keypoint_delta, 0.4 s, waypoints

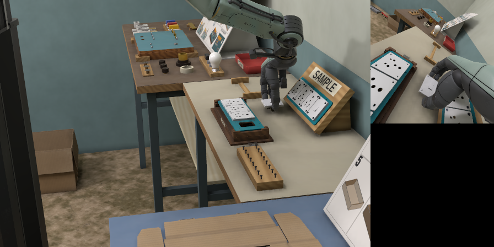R 232 586 1710, 0 100 0, -8 0 100, 68, tips 19 12 149, 31 100 150, 8 99 150, -14 49 79. Base. Camera 619, -2 36 93, 100 4 0

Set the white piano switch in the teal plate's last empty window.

R500500500499500507500500493t500506500i500495499m500495500r500500500 B500500500
